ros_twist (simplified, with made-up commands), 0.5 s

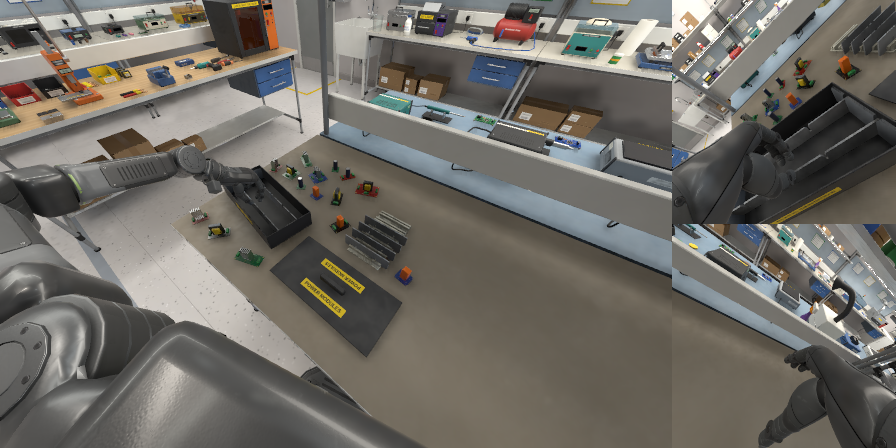R 380 -416 1175, 0 0 -100, 88 -48 0, 96, tips 15 -12 123, 21 106 124, 4 106 125, -13 107 122, -28 104 102. L 447 486 922, 7 -2 -100, -90 43 -7, 11, tips 15 -34 124, 24 -59 125, 6 -60 125, -10 -39 63, -21 -39 56. Base. Head 23 49. Camera 69 32 1422, 59 26 -76, 40 -92 -1

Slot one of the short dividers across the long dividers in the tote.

right_twist: {linear: {x: 0.000, y: -0.001, z: 0.000}, angular: {x: 0.00, y: 0.00, z: 0.00}}
right_gripper: {position: 0.096}
right_thumb: {thumb_x: 0.000, thumb_y: 0.000, thumb_z: 0.000}
right_index: {index_x: 0.000, index_y: 0.000, index_z: 0.000}
right_middle: {middle_x: 0.000, middle_y: 0.000, middle_z: 0.000}
right_ring: {ring_x: 0.000, ring_y: 0.000, ring_z: 0.000}
right_little: {little_x: 0.000, little_y: 0.000, little_z: 0.000}
left_twist: {linear: {x: -0.015, y: -0.258, z: 0.024}, angular: {x: 0.00, y: 0.02, z: 0.12}}
left_gripper: {position: 0.011}
left_thumb: {thumb_x: 0.000, thumb_y: 0.000, thumb_z: 0.000}
left_index: {index_x: 0.000, index_y: 0.000, index_z: 0.000}
left_middle: {middle_x: 0.000, middle_y: 0.000, middle_z: 0.000}
left_ring: {ring_x: 0.000, ring_y: -0.002, ring_z: 0.002}
left_little: {little_x: 0.000, little_y: 0.000, little_z: 0.002}
cmd_vel: {linear: {x: 0.000, y: 0.000}, angular: {z: 0.000}}
head: {pan: 0.00, tilt: 0.00}
